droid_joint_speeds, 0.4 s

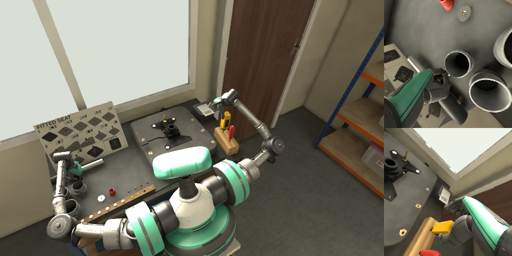R joints 107 87 -52 112 -102 96 -155, 490 -430 1015, -2 -14 -99, 99 -14 0, 62, tips 15 9 124, 21 85 126, 4 86 125, -12 86 122, -28 87 110. L joints 100 61 -73 79 79 -83 -83, 635 432 822, 31 60 -74, -4 78 62, 0, tips 32 -78 95, 29 -109 122, 5 -40 64, -10 -38 59, -22 -37 55. Torso joints 109. Base. Camera -295 251 1914, 60 -38 -71, -52 -85 2

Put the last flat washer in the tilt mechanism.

[0.00, 0.00, 0.00, 0.00, 0.00, 0.00, 0.00, 0.35, 0.000, 0.000, 0.000, 0.000, 0.000, 0.000, 0.000, 0.000, 0.000, 0.000, 0.000, 0.000, 0.000, 0.000, 0.000, -0.03, -0.05, 0.01, 0.26, -0.06, -0.05, 0.30, 1.00, 0.000, 0.000, 0.000, 0.002, -0.003, -0.001, 0.000, 0.000, 0.000, 0.000, 0.000, 0.000, 0.000, 0.000, 0.000, 0.000, 0.000, 0.000, 0.000]
